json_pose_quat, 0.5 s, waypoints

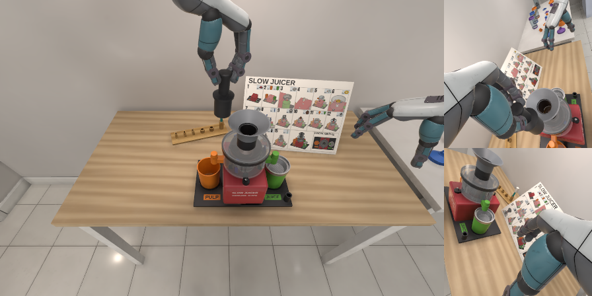R 543 -432 276, -1 0 -100, 76 65 -1, 119, tips 22 -14 152, 34 129 153, 9 130 154. L 601 -4 442, 0 1 -100, -53 85 1, 17, tips 21 -39 152, 34 -77 154, 9 -76 154. Base. Head 0 48. Camera 202 0 643, 67 0 -74, 0 -100 0
{"right": {"position": [0.543, -0.432, 0.276], "rotation": [0.005, -0.420, -0.907, 0.001], "gripper": 0.119, "thumb": [0.022, -0.014, 0.152], "index": [0.034, 0.129, 0.153], "middle": [0.009, 0.130, 0.154]}, "left": {"position": [0.601, -0.004, 0.442], "rotation": [0.000, -0.278, 0.961, 0.005], "gripper": 0.017, "thumb": [0.021, -0.039, 0.152], "index": [0.034, -0.077, 0.154], "middle": [0.009, -0.076, 0.154]}, "base": [0.000, 0.000, 0.000], "head": [-0.001, 0.837]}

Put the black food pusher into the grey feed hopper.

{"right": {"position": [0.544, -0.433, 0.275], "rotation": [0.005, -0.420, -0.907, 0.000]}, "left": {"position": [0.599, -0.071, 0.414], "rotation": [0.002, -0.258, 0.966, 0.002], "gripper": 0.002, "thumb": [0.023, -0.051, 0.149], "index": [0.032, -0.070, 0.152], "middle": [0.009, -0.072, 0.153]}, "head": [0.000, 0.836]}
